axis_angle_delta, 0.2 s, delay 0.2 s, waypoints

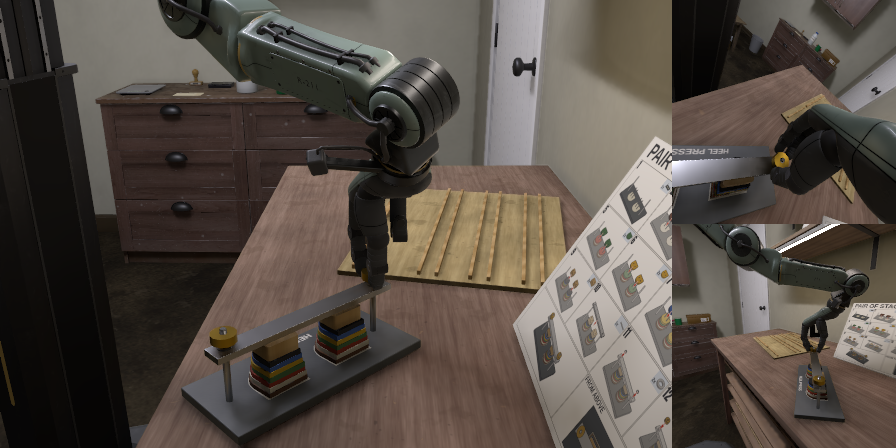R 563 -180 105, 0 0 -100, -39 92 0, 22, tips 20 34 149, 31 75 150, 8 76 150, -14 48 78. Base. Camera 737 -925 452, -27 90 -35, 96 28 -2

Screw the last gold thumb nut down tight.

position: 0.0 0.0 0.0; rotation: 0.00 0.00 -1.00 2.0; gripper: 0.6; thumb: 0.1 1.0 -0.3; index: -0.1 -0.6 -0.2; middle: -0.1 -0.5 -0.2; ring: 0.0 0.0 -0.4
base: 0.0 0.0 0.1
